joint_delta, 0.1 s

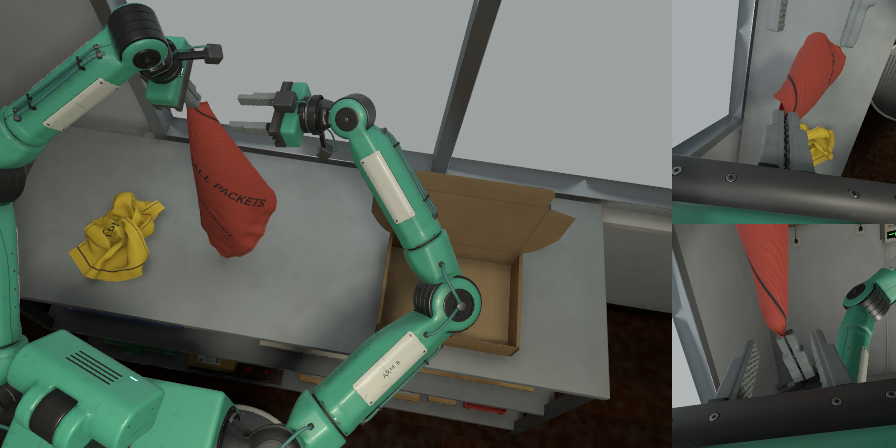R joints 99 42 -65 85 146 -59 136, 618 -84 618, 1 98 -20, -100 1 -1, 50. L joints 125 9 -79 61 104 -107 -32, 620 3 636, 26 -10 -96, -97 -2 -26, 2. Torso joints 710. Base. Camera 5 -367 1457, 45 8 -89, 17 -98 0

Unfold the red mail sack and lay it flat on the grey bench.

L500500500500500500500503 B500500500
